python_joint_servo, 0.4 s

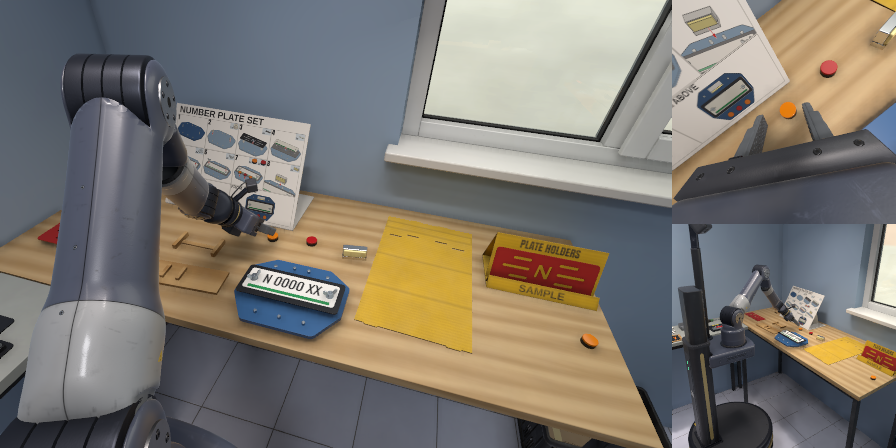R joints -22 59 79 -78 32 -67, 668 126 860, 65 -29 -70, -42 -91 -1, 53. Torso joints 515. Base. Camera 3 -216 1426, 78 17 -60, 25 -97 5
arm.servo_j([-0.389, 1.021, 1.378, -1.354, 0.555, -1.174])
arm.gripper.move(0.053)
torso.move(0.515)
base.move(0.000, 0.000, 0.000)

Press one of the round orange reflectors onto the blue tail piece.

arm.servo_j([-0.354, 1.096, 1.303, -1.365, 0.539, -1.184])
arm.gripper.move(0.043)
